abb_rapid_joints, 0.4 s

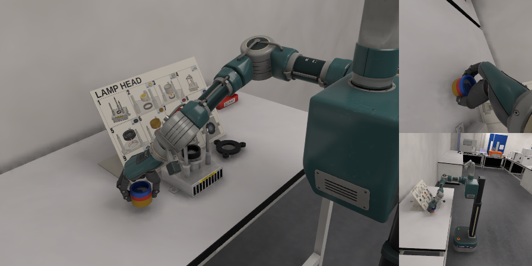R joints 95 -1 -109 93 52 -53 60, 495 236 48, 15 -7 -99, 64 76 5, 48, tips 15 14 124, 24 77 125, 6 77 125, -10 42 56, -22 42 51. Torso joints 641. Base. Camera -158 661 643, 62 -62 -48, -72 -69 -4
MoveAbsJ [94.5,-0.6,-108.8,93.3,51.9,-52.6,60.4], vmax, fine, tool0;
g_MoveTo 47.9;
Set_thumb [15.2,14.3,124.2];
Set_index [24.0,77.4,125.4];
Set_middle [5.8,76.9,125.2];
Set_ring [-10.4,42.4,56.1];
Set_little [-22.0,42.2,50.9];
Set_torso [641.2];
Set_base [0.0,0.0,0.0];

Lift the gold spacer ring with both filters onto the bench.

MoveAbsJ [93.4,-0.7,-109.6,93.1,50.1,-52.1,61.0], vmax, fine, tool0;
g_MoveTo 33.0;
Set_thumb [16.2,35.3,120.3];
Set_index [22.9,66.9,123.3];
Set_middle [6.4,65.6,122.1];
Set_ring [-10.1,42.3,56.3];
Set_little [-21.5,41.7,51.2];
Set_base [0.2,0.0,0.0];
